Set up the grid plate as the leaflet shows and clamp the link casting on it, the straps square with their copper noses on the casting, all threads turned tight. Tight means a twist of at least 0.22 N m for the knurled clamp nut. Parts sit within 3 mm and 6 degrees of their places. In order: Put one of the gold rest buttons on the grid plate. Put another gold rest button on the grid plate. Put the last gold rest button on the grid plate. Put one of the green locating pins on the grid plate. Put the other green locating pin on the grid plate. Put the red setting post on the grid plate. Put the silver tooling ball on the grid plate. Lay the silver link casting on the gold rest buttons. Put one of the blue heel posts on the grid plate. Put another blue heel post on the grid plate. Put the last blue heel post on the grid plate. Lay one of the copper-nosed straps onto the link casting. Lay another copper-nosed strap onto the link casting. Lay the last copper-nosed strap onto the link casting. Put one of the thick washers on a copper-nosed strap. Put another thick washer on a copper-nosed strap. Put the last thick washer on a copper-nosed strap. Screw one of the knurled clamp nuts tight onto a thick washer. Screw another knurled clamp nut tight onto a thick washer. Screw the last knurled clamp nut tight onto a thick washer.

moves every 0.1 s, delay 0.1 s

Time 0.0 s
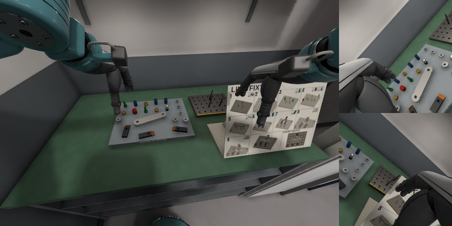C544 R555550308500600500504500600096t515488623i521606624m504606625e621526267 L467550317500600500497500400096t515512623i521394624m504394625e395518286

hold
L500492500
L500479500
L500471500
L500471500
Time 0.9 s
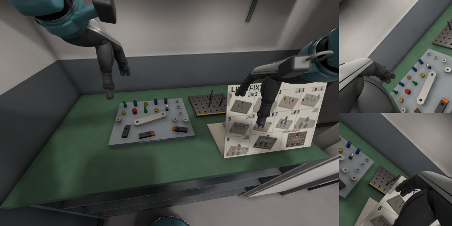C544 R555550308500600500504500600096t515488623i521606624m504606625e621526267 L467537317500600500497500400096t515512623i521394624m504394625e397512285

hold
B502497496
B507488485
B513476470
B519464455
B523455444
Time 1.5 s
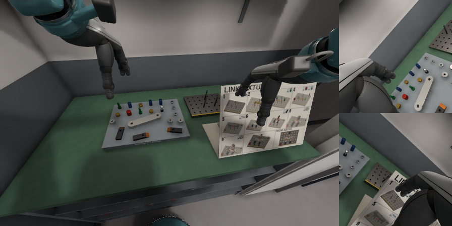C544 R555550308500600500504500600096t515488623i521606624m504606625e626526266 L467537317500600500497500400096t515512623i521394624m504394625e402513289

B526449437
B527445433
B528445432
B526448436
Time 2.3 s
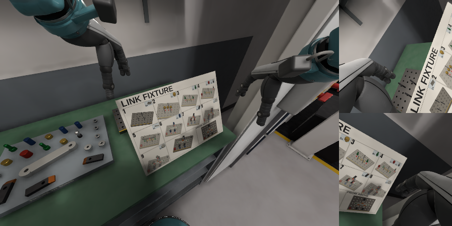C544 R555550308500600500503500600096t515488623i521606624m504606625e623526266 L467537317500600500497500400096t515512623i521394624m504394625e398512287

hold
hold
hold
hold
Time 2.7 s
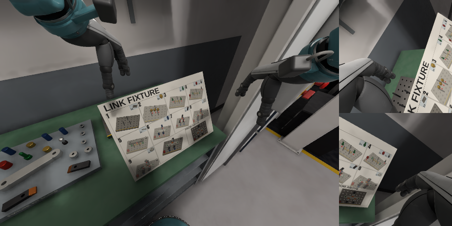C544 R555550308500600500503500600096t515488623i521606624m504606625e622526267 L467537317500600500497500400096t515512623i521394624m504394625e397512285

hold
hold
hold
L488504504500502500500t500496501i500504501m500504500
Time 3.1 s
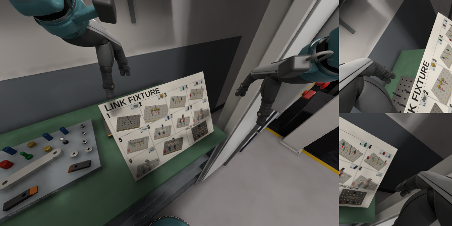C544 R555550308500600500504500600096t515488623i521606624m504606625e621526267 L467537317500600500497500400096t515512623i521394624m504394625e397512285

L476509509500504500500t500490501i500510501m500510500
L462513513500506500500t500489501i500512501m500512500
L455516515500508500500t500487500i500512500m500512500
L452517517500508500500t500488500i500511500m500512500
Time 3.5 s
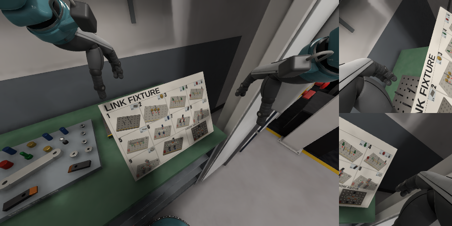C544 R555550308500600500504500600096t515488623i521606624m504606625e621526267 L458540321500600500491500400085t515503624i521404626m504403625e389518281

L451518517500508500500t500488500i500511500m500512500
L451518517500508500500t500487500i500511500m500512500
L451517517500508500500t500488500i500511500m500512500
L451517516501508500500t500490500i500511500m500511500
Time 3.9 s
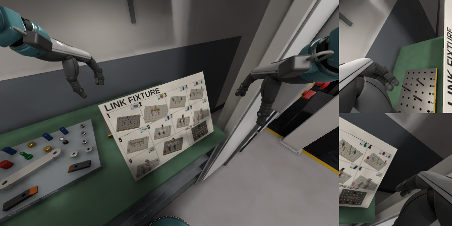C544 R555550308500600500504500600096t515488623i521606624m504606625e621526267 L437548328500600500479500402056t515489624i521418626m504417625e376529268

L451518514501509500500t500498500i500503500m500501500e485511472
L450519511500509501500t501487498i500510498m500505499
L450519508500509501500t500498500i500502500m500503500
L450521505500510500500t500494499i500506499m500504499
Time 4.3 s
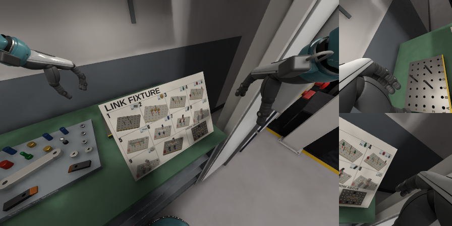C544 R555550308500600500504500600096t515488623i521606624m504606625e621526267 L417556334500600500467500406038t516479624i521428625m504425625e369535257

L450521502500510500500t501484496i500511498m500507499
L450521498501510500500t499502500i500498500m500500501
L450521494501510501500t499506501m500499501
L451521489500510501500
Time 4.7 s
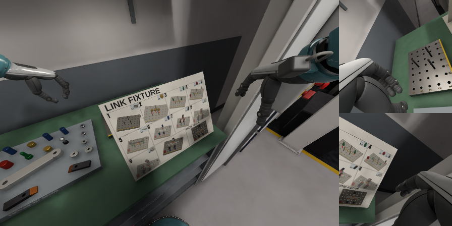C544 R555550308500600500504500600096t515488623i521606624m504606625e621526267 L395564335501600500454500411018t516467622i521437624m504432625e367538249

L453522485500510501500
L454522481500511500500
L455522478500511500500
L456522477500510501500
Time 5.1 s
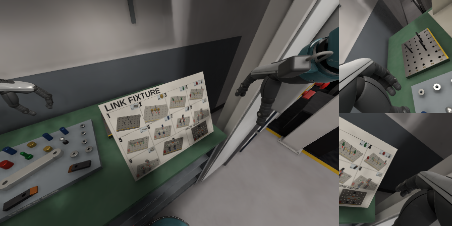C544 R555550308500600500504500600096t515488623i521606624m504606625e621526267 L375574329501600500441501419034t515477624i521429625m504429625e365540243

L457523477500510501500
L458526478500510501500
L462530479500509500500
L474538486499507500500
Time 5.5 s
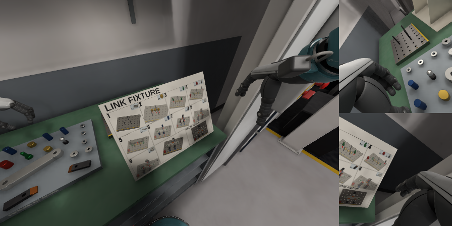C544 R555550308500600500504500600096t515488623i521606624m504606625e621526267 L354585319501600501429501430034t515478624i521429625m504429625e365541241

L486544493499504501500
L495540498
L498531499
L500517500
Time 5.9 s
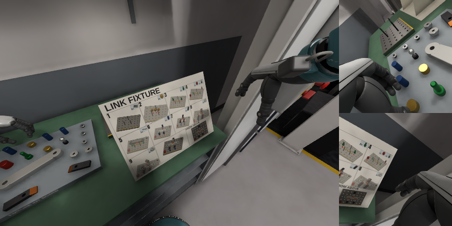C544 R555550308500600500504500600096t515488623i521606624m504606625e621526267 L349602316500600500425500434034t515478624i521429625m504429625e365544244

hold
hold
hold
L500500500
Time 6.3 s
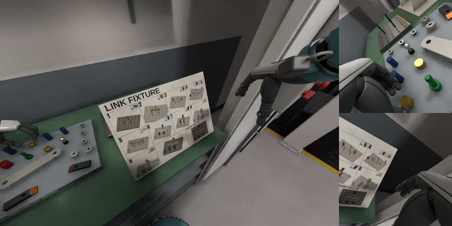C544 R555550308500600500504500600096t515488623i521606624m504606625e621526267 L349605316500600500425500434034t515478624i521429625m504429625e365544244

hold
L500503500t500499500i500501500m500501500
L500509500
L501512500
L501512500
L500509500
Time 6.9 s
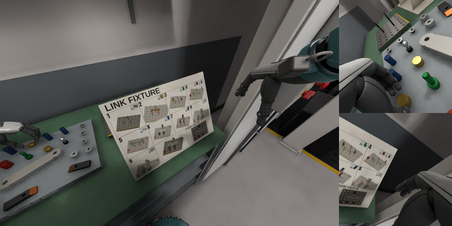C544 R555550308500600500504500600096t515488623i521606624m504606625e621526267 L349608316500600500425500434032t515477624i521430625m504430625e366545245

hold
L500501500
hold
hold
Lt500496500i500504500m500505500
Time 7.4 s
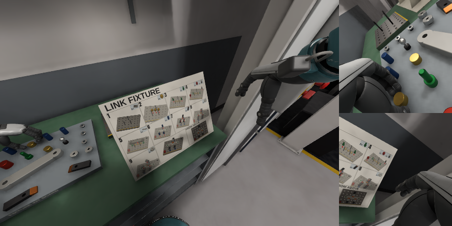C544 R555550308500600500504500600096t515488623i521606624m504606625e621526267 L349610316500600500425500434032t515477624i521430625m504430625e366546245

hold
Lt500496500m500505499
Lt500496500i500504500m500506499
Lm500505500
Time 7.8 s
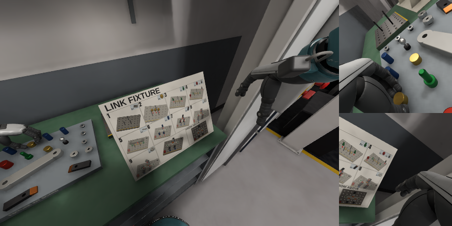C544 R555550308500600500504500600096t515488623i521606624m504606625e621526267 L349610316500600500425500434023t515473624i521434625m504435625e366546245

Lt500496500i500504500
Lt500501500i500504500m500499500
Lt500499500i500499500m500501500
Lt500496499i500501499m500502499
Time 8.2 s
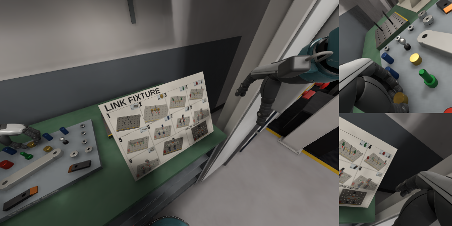C544 R555550308500600500504500600096t515488623i521606624m504606625e621526267 L349610316500600500425500434020t515472625i521437625m504438625e366546245

Lt501491498i500503499m500504499
L500497500t501494498i500503499m500502499
L500490500t500494498i500503499m500503499
L500478500t500494499i500504499
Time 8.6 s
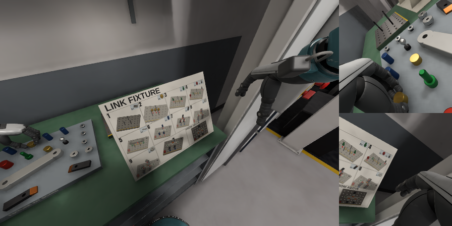C544 R555550308500600500504500600096t515488623i521606624m504606625e621526267 L349608316500600500425500434018t515470624i521437625m504438625e366545245

L500466500
L510463505t500493499
L526469514t500492498m500503499
L541480522t501491498i499505499m500504499
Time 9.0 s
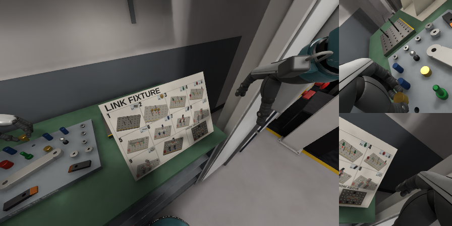C544 R555550308500600500504500600096t515488623i521606624m504606625e621526267 L352596317500600500425500434018t515470624i521437625m504439625e365543243

L548490526t501490497
L550496528i499506498m500505498
L551499528i500507498
L551500528
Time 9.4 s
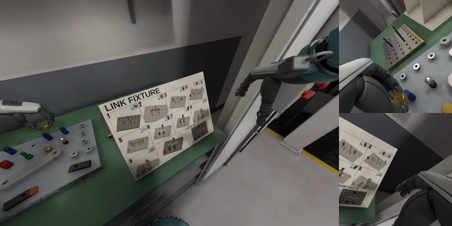C544 R555550308500600500504500600096t515488623i521606624m504606625e621526267 L375592329500600499425499434017t515470624i521437625m503439625e366543247

L552500527
L552499527e507501523
L551499528e510501528
L550499528
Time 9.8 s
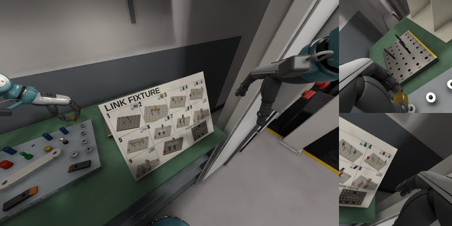C544 R555550308500600500504500600096t515488623i521606624m504606625e621526267 L394592339500600500425499434017t515470624i521437625m503439625e368544254

L551501527
L551500527
L551499528
L551500528
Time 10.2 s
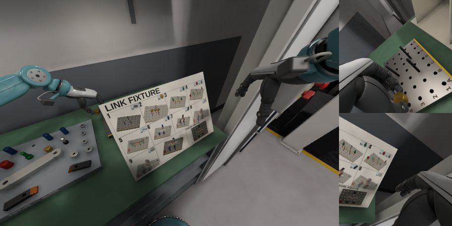C544 R555550308500600500504500600096t515488623i521606624m504606625e621526267 L418592353500600499425499434017t515470624i521437625m503439625e377547271

L551501527e526500534
L546508525e526501530
L539518521501500500500e525506525
L526527514
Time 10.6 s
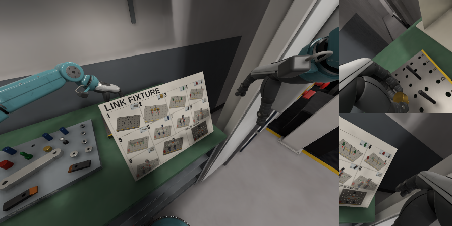C544 R555550308500600500504500600096t515488623i521606624m504606625e621526267 L438596363500600499425500434017t515470624i521437625m503439625e388548285

L512529506
L502523501
L499512500t500490498m501504499
L500504500
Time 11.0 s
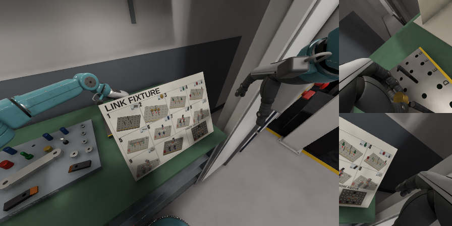C544 R555550308500600500504500600096t515488623i521606624m504606625e621526267 L441605365500600500425500434017t515470624i521437625m504439625e391552286

hold
hold
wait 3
L499500499
hold
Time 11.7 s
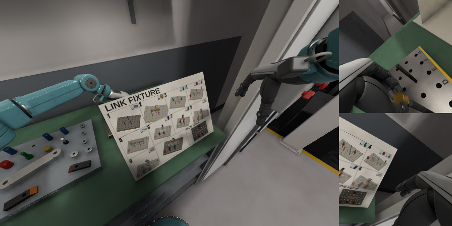C544 R555550308500600500504500600096t515488623i521606624m504606625e621526267 L441605365500600500425500434017t515470624i521437625m504439626e391552286

L499500500
hold
hold
L500502500
L501504500501500500500
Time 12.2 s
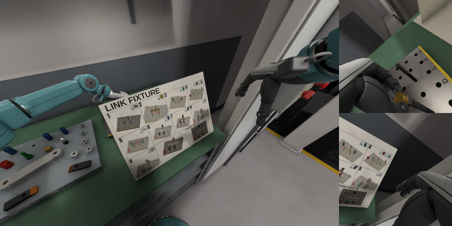C544 R555550308500600500504500600096t515488623i521606624m504606625e621526267 L441605365500600500425500434017t515470624i521437625m504439626e391553286

L501506500
L500508500
L500510500
L500511500
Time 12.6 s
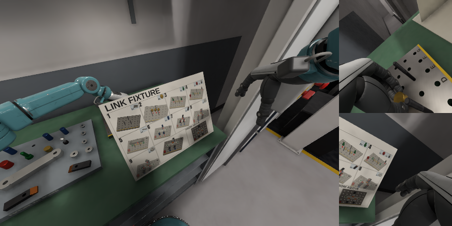C544 R555550308500600500504500600096t515488623i521606624m504606625e621526267 L441608365500600501425501434017t515470624i521438625m504439626e391554286

L500507500
hold
hold
Lt500495499i500503499m500502499
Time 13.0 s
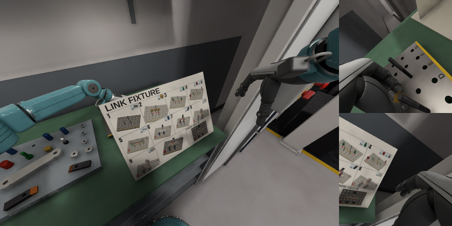C544 R555550308500600500504500600096t515488623i521606624m504606625e621526267 L441611365500600501425501434019t515472625i522437625m504438626e391555286

Lt501500500i500501500m500501500
Lt500501500i500499500m500499500
Lt500502500i500498500m500498500
Lt500502500i500497500m500497500
Lt500503500i500497500m500497500
Lt500506500i500493500m500491500
Lt500505500i500495500
hold
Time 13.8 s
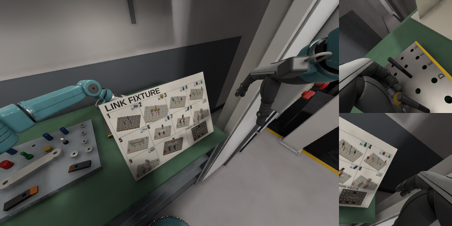C544 R555550308500600500504500600096t515488623i521606624m504606625e621526267 L441611365500600501425501434030t515476625i522431625m504432626e391555286

hold
hold
Li499499500
L500493500
L500481500
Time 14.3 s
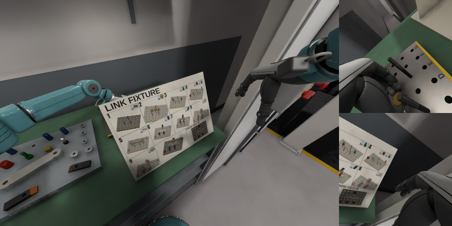C544 R555550308500600500504500600096t515488623i521606624m504606625e621526267 L441610365500600501425501434035t515478625i521429625m504428626e391555286

L499467500
L497456499e495479500
L486459494500503500500
L469474487500506500500
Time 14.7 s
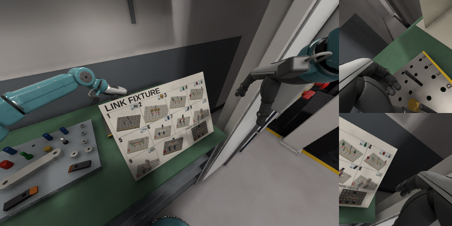C544 R555550308500600500504500600096t515488623i521606624m504606625e621526267 L440596364500600501425501434035t515478625i521428625m504428626e390549286

L456490481499509500500
L451500478499510500500
L451503477499510500500
L453504476500509500500
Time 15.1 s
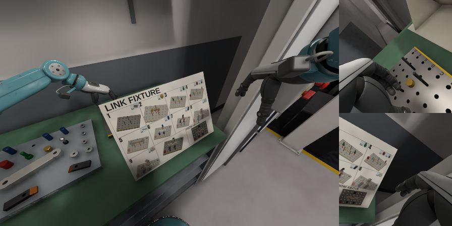C544 R555550308500600500504500600096t515488623i521606624m504606625e621526267 L422592356500600501417501444035t515478625i521428625m504428626e382547278

L454504473500509500500
L456505470499509500500e484495475
L458504468499509500500e486496476
L460504466499509500500e487497474
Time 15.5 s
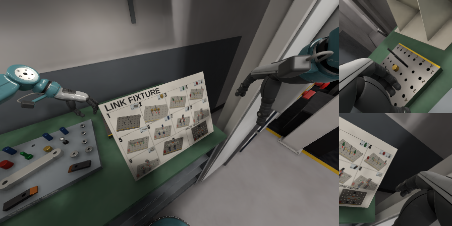C544 R555550308500600500504500600096t515488623i521606624m504606625e621526267 L400594343501600501410501457035t515478625i521428625m504428626e373547265

L462505463499509501500
L463505461499508501500
L465504460499508500500
L466504460500508500500
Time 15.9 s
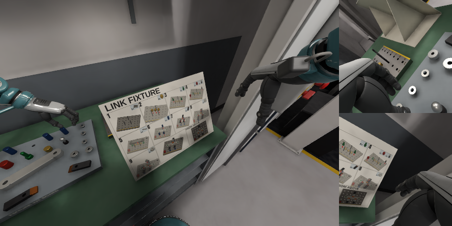C544 R555550308500600500504500600096t515488623i521606624m504606625e621526267 L386595329500600500405500467035t515478625i521428625m504428626e369546256

L467506460500508500500
L468509461499508500500
L475514470499506500500
L487521486
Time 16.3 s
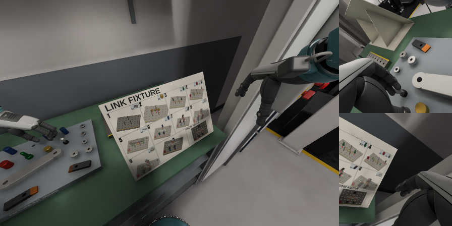C544 R555550308500600500504500600096t515488623i521606624m504606625e621526267 L372598312500600501402501479035t515478625i521428625m504428626e365543244

L497520497
L500511500
hold
hold
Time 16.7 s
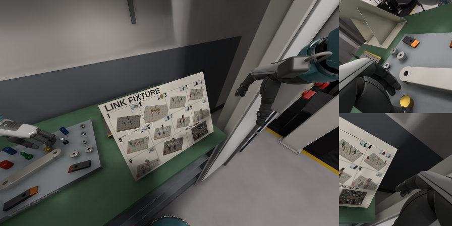C544 R555550308500600500504500600096t515488623i521606624m504606625e621526267 L370605310500600500402500480035t515478625i521428625m504428626e365544243

L501506501t500498499i500501500m500501499
L502512501
L501514500t500499500m500501500
L500511500500501501500
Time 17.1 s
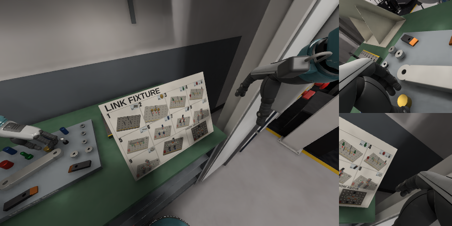C544 R555550308500600500504500600096t515488623i521606624m504606625e621526267 L371608310500600500402500480032t515477624i521429625m504429625e365545243

L500506500
L500502500500500500500
hold
L500500500
